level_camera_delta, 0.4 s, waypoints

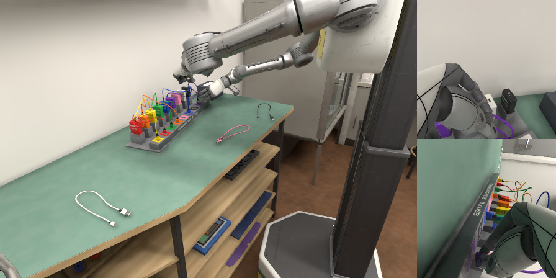R -68 494 1333, -83 50 23, -31 -8 -95, 0, tips 17 42 134, 18 59 136, 7 49 67, -11 46 60. L -113 386 1311, 26 82 51, 89 0 -46, 0, tips 19 -46 123, 20 -56 124, 7 -49 68, -11 -47 60. Base. Camera 1373, -2 48 88, 100 4 0

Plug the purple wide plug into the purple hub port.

R500506500499498498500t504536481i508461476m500500500r500499501 L499501500500500500501t505466479i506529476m500500500r500500500 B500500500
